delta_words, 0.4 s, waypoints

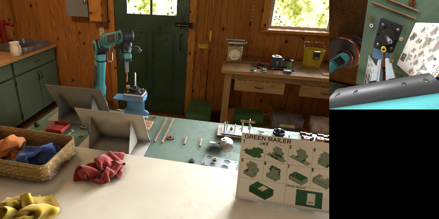R -239 560 1851, -1 100 1, 29 1 -96, 9. Base. Camera 967, 1 41 91, 100 -2 0

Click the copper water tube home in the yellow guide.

R right 7 away 4 tipaway 0 close 9 B500500500
